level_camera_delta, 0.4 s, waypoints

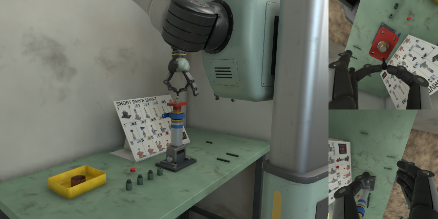R 302 144 1264, 0 100 0, 90 0 -43, 63, tips 0 -41 144, 23 40 146, 0 40 146, -23 39 147. L 62 106 1131, 0 100 -1, -97 0 26, 9, tips 0 16 129, 23 -78 145, 0 -10 131, -23 -77 146. Base. Camera 423, 0 16 99, 100 0 0

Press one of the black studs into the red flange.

R500500500500500500501t500500500i500500500m500500500r500500500 L503515499502500503491t500495497i500500500m500507496r500500500
